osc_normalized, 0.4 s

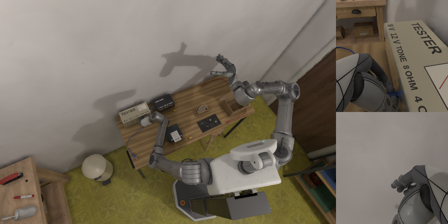R 595 21 735, 55 83 12, 83 -55 -5, 104, tips 9 -10 133, 25 112 135, 7 113 135, -11 113 131. L 634 473 36, 54 4 -84, 38 -90 20, 0, tips 18 -39 122, 19 -62 123, 7 -49 68, -11 -47 60. Base. Camera -22 416 1521, 42 -10 -90, -16 -99 4

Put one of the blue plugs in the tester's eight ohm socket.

[0.000, 0.000, 0.000, 0.000, 0.000, 0.000, -1.00, 0.000, 0.000, 0.000, 0.000, 0.000, 0.000, 0.000, 0.000, 0.000, 0.000, 0.000, 0.000, 0.000, 0.000, 0.000, -0.002, 0.004, -0.004, 0.92, -0.024, 0.192, 0.092, -0.039, -0.180, 0.106, 0.000, 0.000, 0.000, 0.000, 0.000, 0.000, 0.000, 0.000, 0.000]
